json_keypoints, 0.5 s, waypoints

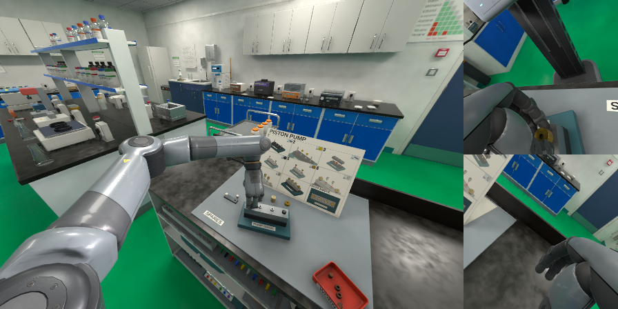R 489 -415 221, 0 1 -100, 97 -22 0, 56, tips 17 11 124, 27 83 125, 6 83 124, -16 83 121. L 550 142 106, 9 4 -99, 86 50 10, 12, tips 17 -30 123, 25 -60 124, 6 -57 124, -14 -42 57. Base. Camera 133 35 584, 78 34 -52, 40 -92 0
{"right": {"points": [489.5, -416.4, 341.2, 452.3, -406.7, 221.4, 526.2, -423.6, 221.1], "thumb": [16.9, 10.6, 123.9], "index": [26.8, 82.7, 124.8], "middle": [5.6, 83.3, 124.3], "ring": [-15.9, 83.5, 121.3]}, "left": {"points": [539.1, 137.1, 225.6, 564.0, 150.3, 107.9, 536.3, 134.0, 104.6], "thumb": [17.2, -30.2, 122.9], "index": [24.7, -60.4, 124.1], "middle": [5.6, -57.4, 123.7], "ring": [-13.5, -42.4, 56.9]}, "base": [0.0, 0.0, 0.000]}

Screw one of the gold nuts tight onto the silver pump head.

{"right": {"points": [488.3, -416.1, 341.8, 451.2, -406.5, 222.0, 525.0, -423.3, 221.7], "thumb": [17.0, 10.6, 123.9], "index": [26.5, 83.4, 124.8], "middle": [5.6, 83.1, 124.2], "ring": [-15.4, 83.7, 121.3]}, "left": {"points": [536.5, 137.2, 226.5, 563.6, 154.7, 109.3, 532.5, 132.6, 105.1], "thumb": [18.5, -26.5, 122.5], "index": [24.9, -64.1, 124.3], "middle": [5.6, -60.2, 123.5], "ring": [-13.3, -41.7, 57.6]}}
